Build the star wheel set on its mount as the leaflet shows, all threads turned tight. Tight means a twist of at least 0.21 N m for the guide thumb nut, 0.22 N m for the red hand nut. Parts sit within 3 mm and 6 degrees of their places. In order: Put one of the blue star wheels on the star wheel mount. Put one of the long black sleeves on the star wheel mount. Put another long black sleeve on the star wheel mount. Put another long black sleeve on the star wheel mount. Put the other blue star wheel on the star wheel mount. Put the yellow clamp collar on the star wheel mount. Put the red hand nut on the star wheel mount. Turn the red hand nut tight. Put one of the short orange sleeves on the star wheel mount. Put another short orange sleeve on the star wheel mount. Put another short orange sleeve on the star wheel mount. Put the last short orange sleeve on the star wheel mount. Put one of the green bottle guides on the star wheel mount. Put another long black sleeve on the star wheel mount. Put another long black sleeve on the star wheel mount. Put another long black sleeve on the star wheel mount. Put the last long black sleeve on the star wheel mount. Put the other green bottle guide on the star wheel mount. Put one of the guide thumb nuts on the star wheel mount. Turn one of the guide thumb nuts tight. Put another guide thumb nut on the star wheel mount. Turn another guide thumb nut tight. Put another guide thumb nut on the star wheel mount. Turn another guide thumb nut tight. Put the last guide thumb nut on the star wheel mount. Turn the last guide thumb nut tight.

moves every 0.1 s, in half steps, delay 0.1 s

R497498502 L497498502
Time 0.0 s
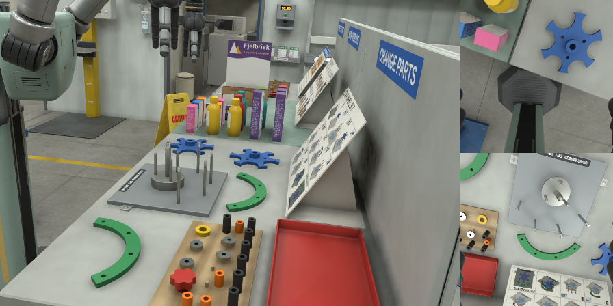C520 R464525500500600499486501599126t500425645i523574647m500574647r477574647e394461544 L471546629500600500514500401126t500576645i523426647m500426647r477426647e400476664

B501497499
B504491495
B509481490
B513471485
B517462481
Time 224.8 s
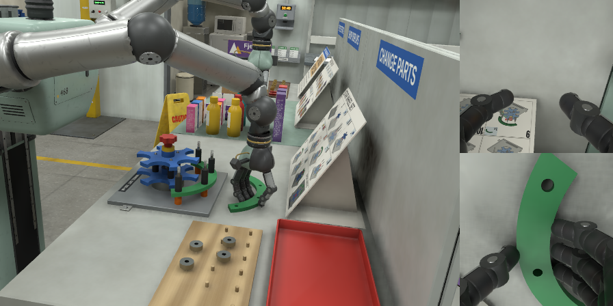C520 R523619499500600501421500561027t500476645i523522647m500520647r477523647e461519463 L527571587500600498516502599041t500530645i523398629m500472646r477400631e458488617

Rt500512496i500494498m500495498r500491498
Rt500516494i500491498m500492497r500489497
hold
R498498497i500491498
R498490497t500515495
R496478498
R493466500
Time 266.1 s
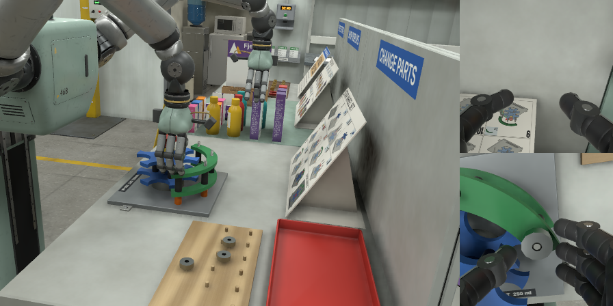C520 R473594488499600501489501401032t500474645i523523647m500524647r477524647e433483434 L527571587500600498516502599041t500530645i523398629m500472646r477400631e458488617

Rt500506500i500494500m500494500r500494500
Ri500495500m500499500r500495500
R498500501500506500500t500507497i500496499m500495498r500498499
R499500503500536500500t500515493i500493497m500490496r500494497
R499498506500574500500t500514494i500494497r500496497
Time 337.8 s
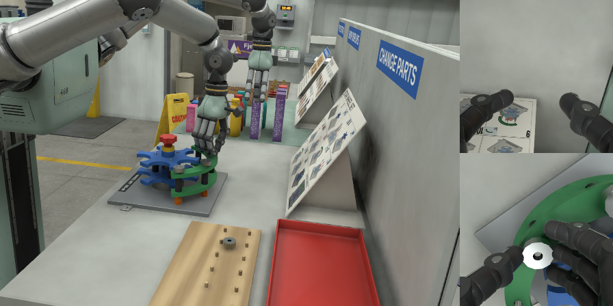C520 R494594522498600496429495430022t500480644i523516646m500520646r477515646e453499466 L527571587500600498516502599041t500530645i523398629m500472646r477400631e458488617

R500500496500608500500m500492498e502506496
R500500496500610500500e505512490
R498500497500610500500m500493498e504508488
R498500497500610500500t500502499i500501500e504510483
R498500497500608500500t500501500m500494499r500501501e502508485
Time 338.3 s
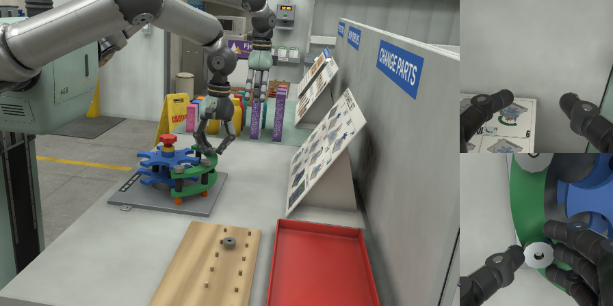C520 R494594521495600500403495524022t500481644i523515646m500521646r477514646e454500463 L527571587500600498516502599041t500530645i523398629m500472646r477400631e458488617

R498500497500606500500e501508483
R498500497500606500500t500501500i500501500m500495499r500501500e501506483
R495500496500610500500r500501500
R496500498500608500500t500501500i500501501e500506486
R498500497500608500500e499504491
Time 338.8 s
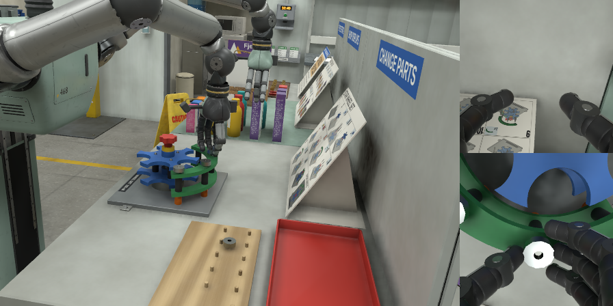C520 R494594521497600504470495595023t500481645i523516646m500521647r477515646e455503458 L527571587500600498516502599041t500530645i523398629m500472646r477400631e458488617

R496500498499608498500e499500494
R496500498499608498500t500501500m500496499e501504494
R496500498500608500500r500501500e499498498
R496500498502610499500i500501500e502504499
R496500498502602499500t500500499m500497500
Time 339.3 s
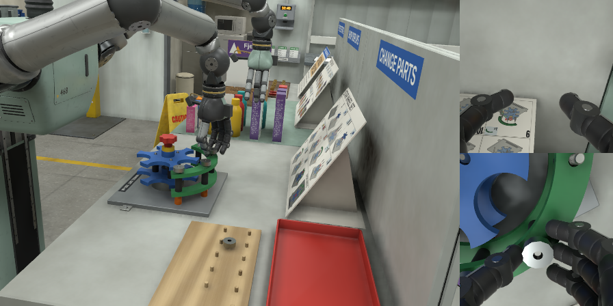C520 R493594521502600504565496576023t500480645i523517647m500521647r477516646e454502456 L527571587500600498516502599041t500530645i523398629m500472646r477400631e458488617

R496500498500566500500t500501500i500501500m500499500
R497500499500528500500t500501500m500501500
R497498499t500499500
Ri500501500m500501500r500501500
Rt500498500m500501500r500502500
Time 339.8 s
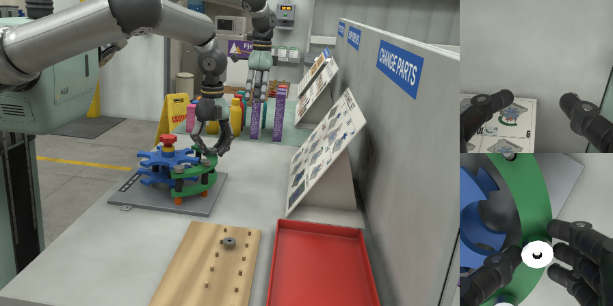C520 R493594521504600503594496535025t500479645i523518647m500522647r477516646e455505455 L527571587500600498516502599041t500530645i523398629m500472646r477400631e458488617

Rt500497500i500503500m500503500r500504500
Rt500495500i500506500m500504500r500506500
R497498499500498500500t500496500i500505500r500506500
R497496499497464502500t500498500m500501500e494480520
R498494501494418506500m500499500e488462541
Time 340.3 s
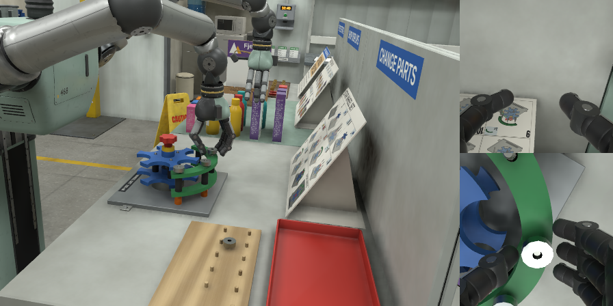C520 R493594521503600503592496539034t500474645i523523647m500526647r477523646e455505455 L527571587500600498516502599041t500530645i523398629m500472646r477400631e458488617

R499492503494392506500m500498500
R498496501497386502500
R498498497500384500500e487474517
R498498497500382500500
R496498498500384500500
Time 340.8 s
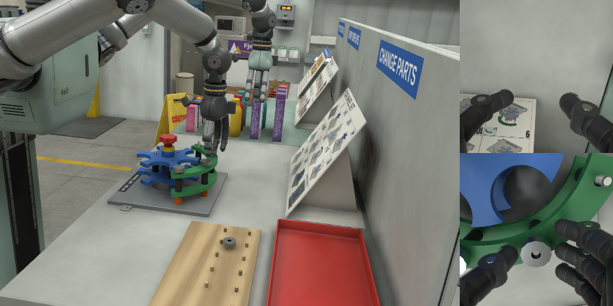C520 R494593521500600500515500599032t500474645i523524647m500524647r477524646e451495463 L527571587500600498516502599041t500530645i523398629m500472646r477400631e458488617

R497500499500382500500e484472519
R497498499502384499500
R497498499502384499500
R497498499500382500500e481476526
R499498498500384500500
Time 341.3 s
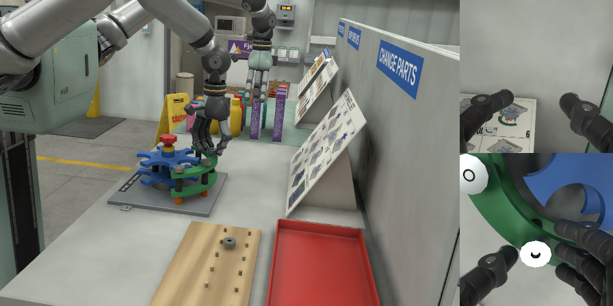C520 R493594521500600500418500558032t500474645i523524647m500524647r477524646e447488467 L527571587500600498516502599041t500530645i523398629m500472646r477400631e458488617

R497498499500384500500e480476529
R496498498502384499500
R496498498502386499500
R498498497500388500500
R499498498500390500500e495498515
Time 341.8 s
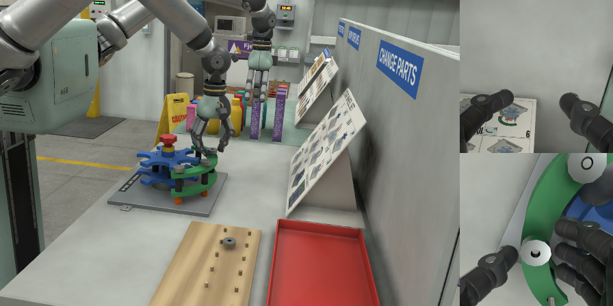C520 R493594521500600500411500454032t500474645i523524647m500524647r477524646e441481474 L527571587500600498516502599041t500530645i523398629m500472646r477400631e458488617

R497498499500388500500e503506501
R497500499502386499500t500504500i500496500m500496500r500497500e507508496
R499498498502388499500t500506500i500495500m500494500r500496500e505506497
R496498498500388500500i500495500r500496501e502502503
R496498498500388500500t500501500i500499500m500499500r500499501e501502506
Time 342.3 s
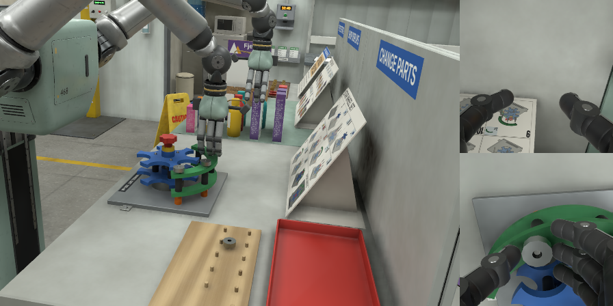C520 R494593521500600500496500400025t500478645i523521647m500521647r477521646e440481476 L527571587500600498516502599041t500530645i523398629m500472646r477400631e458488617

R497498499500408500500t500503499i500499500m500498499r500500499e506504501
R499498498502450499500t500507497i500498499m500495498r500498499
R499500498502504499500t500508497i500497499m500494498r500497499e518518479
R499500498500562500500m500493498e529532468
R499498498500600500500t500508497i500497499m500492498r500497499
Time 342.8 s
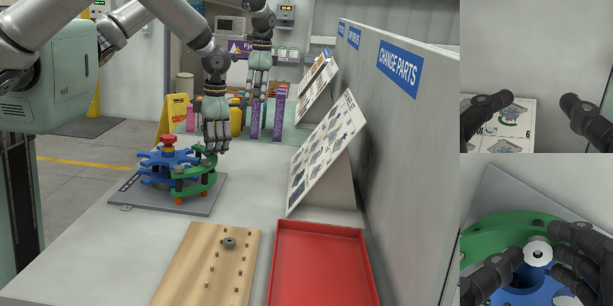C520 R493594521500600501537501407024t500480644i523518646m500521647r477519646e441482474 L527571587500600498516502599041t500530645i523398629m500472646r477400631e458488617

R498498497500614500500
R498498497500618500500t500510497i500497499m500491497r500498499
R498498497498616501500
R498498497498616501500
R498498497500618500500
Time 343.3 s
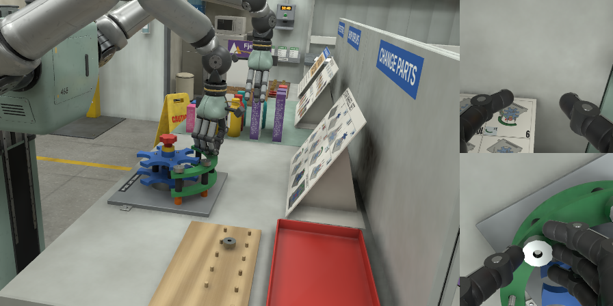C520 R494594522499600500436500423023t500480645i523514645m500521647r477516645e448490466 L527571587500600498516502599041t500530645i523398629m500472646r477400631e458488617

R496498498500618500500t500509497
R495498496500618500500e515528490
R495498496500618500500e510518496
R494498499500618500500
R494498499500616500500
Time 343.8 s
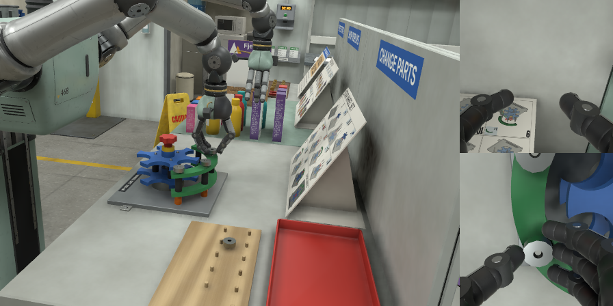C520 R494594521500600501403500523023t500480645i523514645m500521647r477516645e452497462 L527571587500600498516502599041t500530645i523398629m500472646r477400631e458488617

R494498499500616500500e511520498
R494498499500618500500t500508497i500501500e505508504
R496498500500616500500m500491498e500500507
R496498500500614500500e503504505
R496498500500616500500e500500504
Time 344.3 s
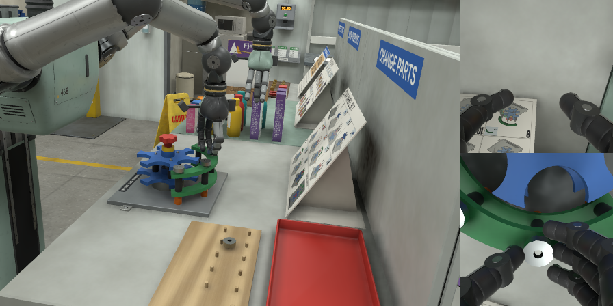C520 R494594521500600500477500597023t500480644i523515645m500521647r477516645e454500460 L527571587500600498516502599041t500530645i523398629m500472646r477400631e458488617

R496498500500618500500
R496498500500618500500e502504503
R498498501502618499500e499498503
R498498501502618499500e503504501
R498498501502600499500t500505498m500494498e501502502
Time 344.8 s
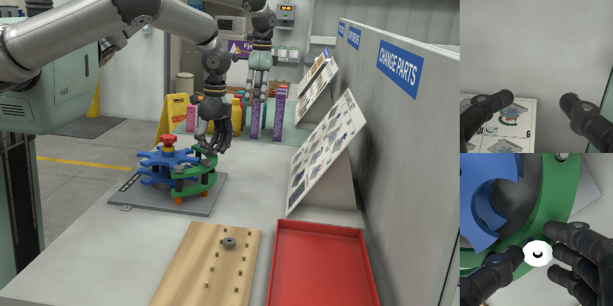C520 R493594521500600500576500565023t500480645i523515645m500521647r477516645e454501460 L527571587500600498516502599041t500530645i523398629m500472646r477400631e458488617

R498498501500558500500t500501500m500499500
R497498499500520500500t500500499m500501500r500501500
R499498498500504500500t500499500i500501500m500501500
Ri500502500m500501500r500502500
Ri500502500m500502500r500502500
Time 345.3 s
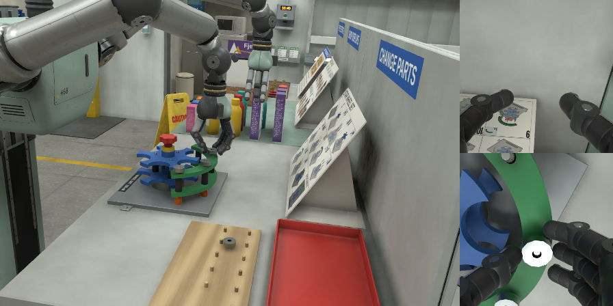C520 R493594521499600500594500533027t500478645i523515645m500522647r477517645e454501460 L527571587500600498516502599041t500530645i523398629m500472646r477400631e458488617

Rt500497500i500504500m500504500r500504500
Rm500503500r500503500
R497500499500488500500
R497498499500446500500i500503501r500502501e494486509
R496498498500404500500i500504501m500499499r500502501
R496498498502388499500r500503501e487472513
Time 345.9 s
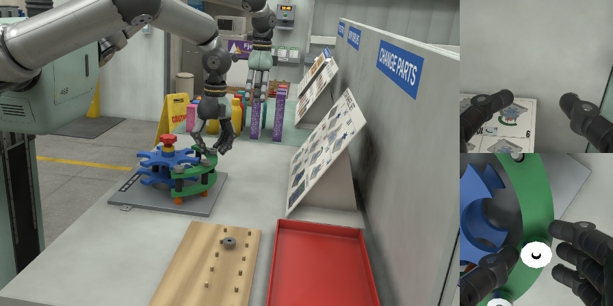C520 R494594521499600500587501550033t500475645i523520645m500526647r477521645e453500461 L527571587500600498516502599041t500530645i523398629m500472646r477400631e458488617

R499498498502384499500t500499500i500503501
R499498498500384500500
R496498498500384500500e483472522
R496498498500382500500
R499498498500384500500
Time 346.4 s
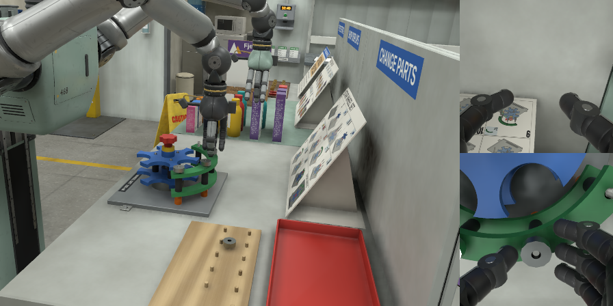C520 R493594521500600500496500600032t500474645i523524646m500524646r477523646e449491465 L527571587500600498516502599041t500530645i523398629m500472646r477400631e458488617

R497498499500384500500e484476524
R497498499500382500500
R499498498502384499500e481476526
R497498499502384499500
R496498498500384500500
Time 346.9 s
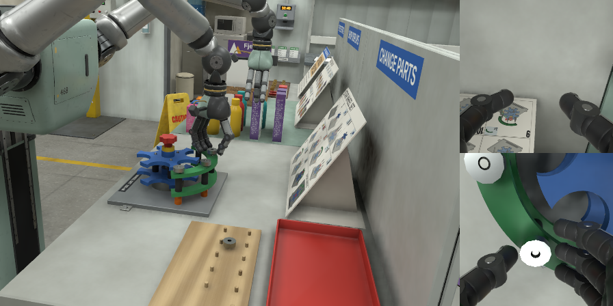C520 R494594521500600500409500542033t500474645i523524646m500524646r477524646e444484471 L527571587500600498516502599041t500530645i523398629m500472646r477400631e458488617

R496498498500382500500
R499498498502388499500e492494514
R497498499502388499500e500502504
R496500498500388500500e506506499
R498498497500390500500t500501500i500499500m500499500e506506499
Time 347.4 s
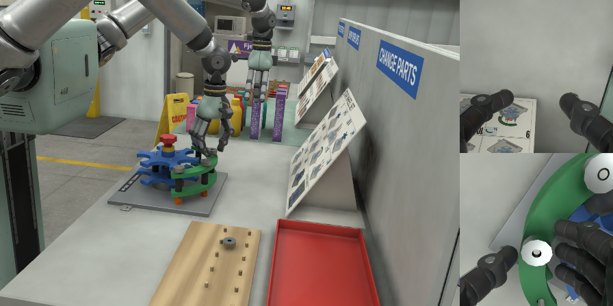C520 R494594521500600500420500439033t500474645i523524646m500524646r477524646e440480476 L527571587500600498516502599041t500530645i523398629m500472646r477400631e458488617

R499498498500388500500t500505500i500495500m500496500r500496500e502504503
R497498499500386500500m500495500e500502504
R497498499502388499500t500505500i500496500e503502501
R497498499502392499500t500501500i500499500m500499500r500501500e505504497
R496498498500424500500t500504499i500498500m500498500r500499500e507508496
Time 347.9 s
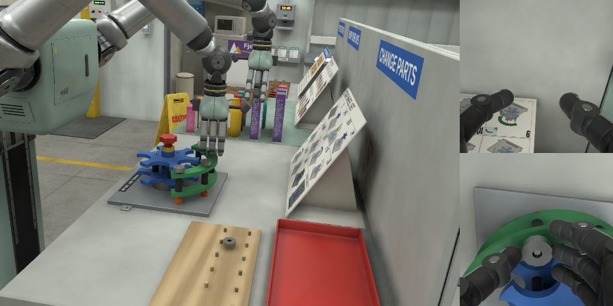C520 R494594521499600500513500401025t500478645i523519646m500521647r477520646e440480476 L527571587500600498516502599041t500530645i523398629m500472646r477400631e458488617

Rt500508497i500497499m500496499r500497499
R499500498500530500500t500510496i500496498m500494498r500495499e525528472
R499500498499580498500t500507497i500498499m500495498r500498499e537542458
R500498496500608500500t500506498i500498500m500493498r500498500
R500498496500614500500t500506498
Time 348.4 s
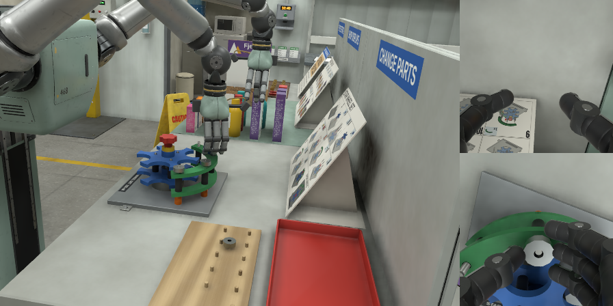C520 R493594522500600500518500402022t500481644i523516645m500521647r477517645e445485470 L527571587500600498516502599041t500530645i523398629m500472646r477400631e458488617

R498498497499616498500t500508498i500498500m500493498r500498500
R498498497499616498500
R498498497500616500500
R498498497500618500500i500499500r500499500
R497500495500618500500e515526493
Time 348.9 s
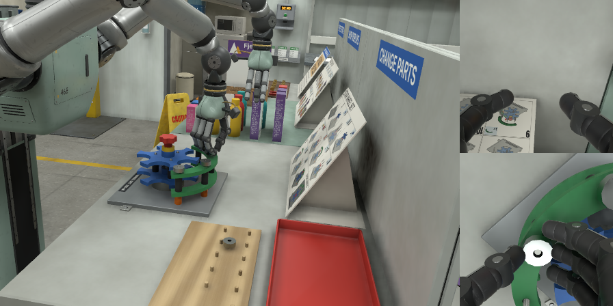C520 R494594522500600500421500438022t500481644i523514645m500521646r477515645e450494464 L527571587500600498516502599041t500530645i523398629m500472646r477400631e458488617

R495500496500618500500t500507498e510518496
R494498499500616500500t500506498r500501500
R496498498500618500500t500505499i500501501m500494499
R496498498501618502500t500504499e509516499
R494500499500616500500i500501500r500501501e504506502
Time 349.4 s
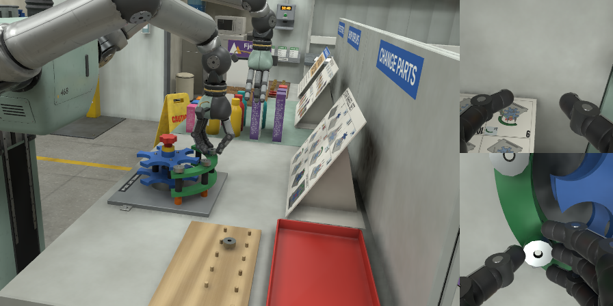C520 R494594521500600500410500544022t500481644i523514646m500521647r477515645e454500460 L527571587500600498516502599041t500530645i523398629m500472646r477400631e458488617

R496500500500616500500t500503499i500501500m500495499r500502501e502504503
R496498500500618500500t500502500i500502500m500496499e504508502
R497498499500616500500t500502500e502504503
R497500499500616500500t500502499m500497499r500501500e501502502
R497500499500616500500t500502499i500501500r500501500e501502502
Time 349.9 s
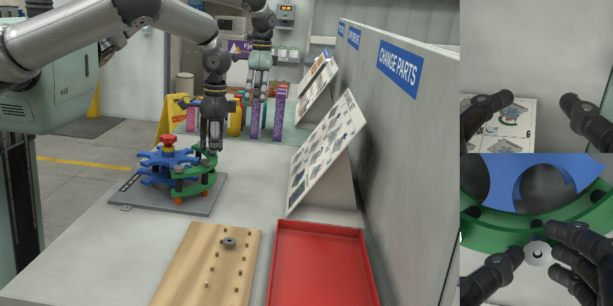C520 R494594521500600500498500600023t500480645i523516646m500521647r477517646e454501460 L527571587500600498516502599041t500530645i523398629m500472646r477400631e458488617

R497500499500618500500t500501499e503506501
R497500499502616499500t500503499m500497499e499500503
R497498499502616499500t500504499i500499500m500496499r500499500e500502500
R497498499500584500500t500502500m500499500
R499498498500540500500t500499500i500501500m500501500r500501500
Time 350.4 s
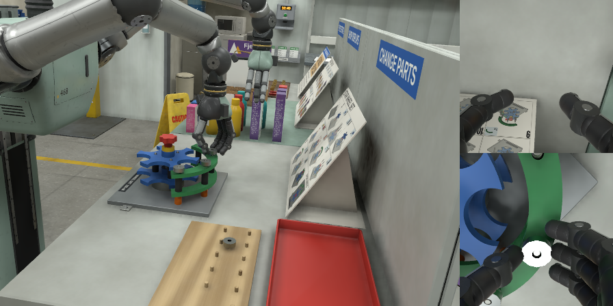C520 R493594521500600500588500548023t500480645i523517646m500520647r477518646e454501460 L527571587500600498516502599041t500530645i523398629m500472646r477400631e458488617

R497498499500512500500
Rt500499500i500502500m500501500r500502500
Rt500499500i500502500m500502500r500502500
Rt500498500i500503500m500503500r500503500
Rt500496500i500504500m500504500r500504500
Ri500504500m500502500
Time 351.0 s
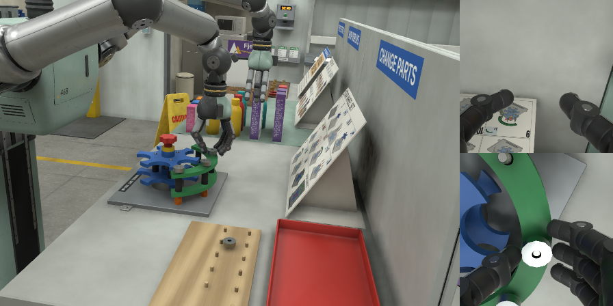C520 R493594521499600500595501531027t500477645i523519646m500522647r477520646e454502460 L527571587500600498516502599041t500530645i523398629m500472646r477400631e458488617

R498498497500472500500i500504500
R498498497500426500500r500502500
R497498499502394499500e490474514
R497498499502384499500
R497498499500382500500
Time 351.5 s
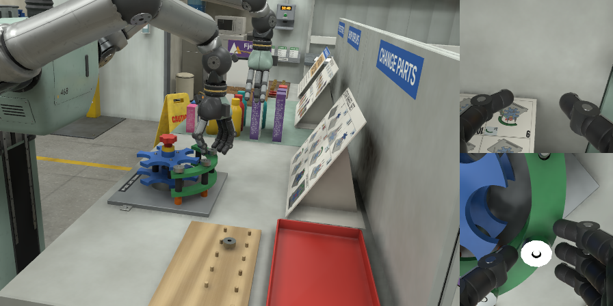C520 R494594521499600500571500571033t500474645i523524646m500524647r477524646e453499461 L527571587500600498516502599041t500530645i523398629m500472646r477400631e458488617

R496500498500382500500e486472518
R499498498500384500500
R497498499500384500500
R497498499502384499500e482474521
R496498498502382499500
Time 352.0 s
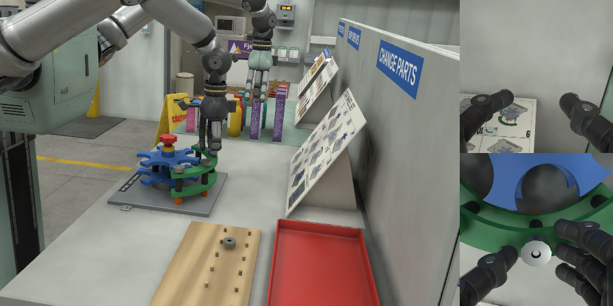C520 R494594521499600500469500595033t500474645i523524646m500524647r477524646e449491466 L527571587500600498516502599041t500530645i523398629m500472646r477400631e458488617

R498498497500382500500
R499498498500382500500e482476528
R497498499502382499500
R497498499502384499500
R496498498500384500500
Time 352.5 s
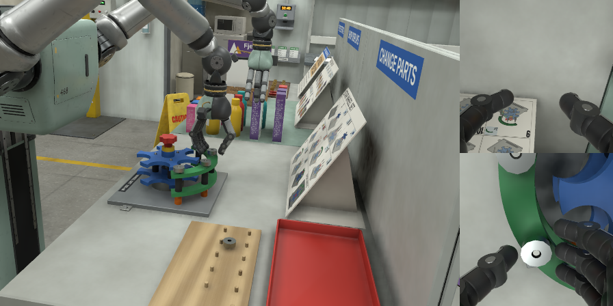C520 R494594521500600500401500515033t500474645i523524646m500524647r477524646e443484472 L527571587500600498516502599041t500530645i523398629m500472646r477400631e458488617

R498498497500386500500
R499498498502386499500e496498509
R497498499502388499500e503506498
R496500498500388500500t500503500i500498501m500497500r500498501e506506499
R498498497500388500500t500505500i500496501m500494500r500496501e502502503
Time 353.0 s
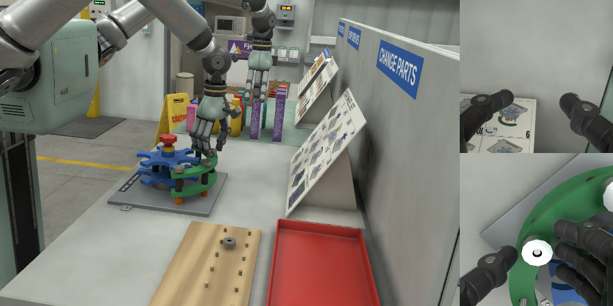C520 R494594521500600500439500421033t500474645i523524646m500524647r477524646e440481476 L527571587500600498516502599041t500530645i523398629m500472646r477400631e458488617

R497498499502390499500t500505500i500495500r500495500e502502503
R497498499502388499500t500502500i500499500m500499500r500498500e503504501
R497498499499400498500t500505498i500498499m500497499r500498499e504504502
R499498498500442500500t500508497i500496498m500495498r500496498
R497500499500492500500t500510496i500495498m500494498r500495498e513514487
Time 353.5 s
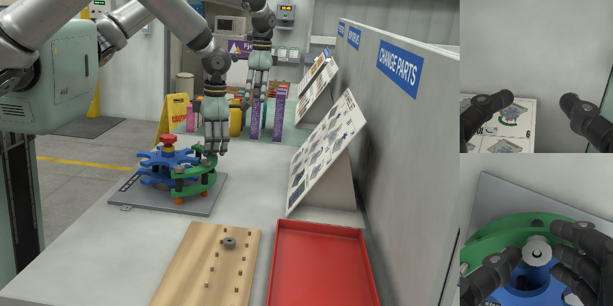C520 R493594521500600500535500406025t500479645i523520647m500521647r477520647e440481476 L527571587500600498516502599041t500530645i523398629m500472646r477400631e458488617

R499498498500552500500t500507498i500497499m500495498r500497499e532534464
R498498497500594500500t500503500i500500501m500495499r500500501
R498498497500612500500t500501500i500501501r500501501
R498498497499616498500t500503499
R498498497500616500500t500505498i500499500r500499500
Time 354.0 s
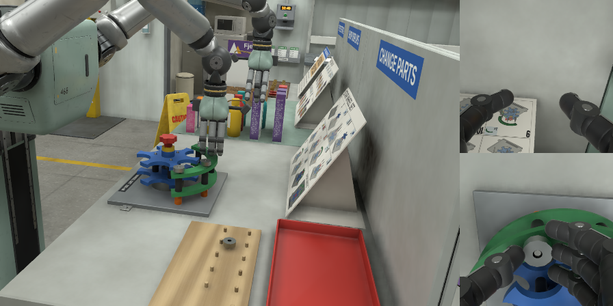C520 R494594521499600500486500401022t500480644i523517646m500520647r477517646e446487469 L527571587500600498516502599041t500530645i523398629m500472646r477400631e458488617

R496500498500618500500t500506498
R496500498500616500500t500507497i500498499m500495498r500498499
R498498497500616500500t500508497m500494498
R496498498500618500500i500498499r500498499e516530492
R496498498500616500500t500508498m500493498e511520498
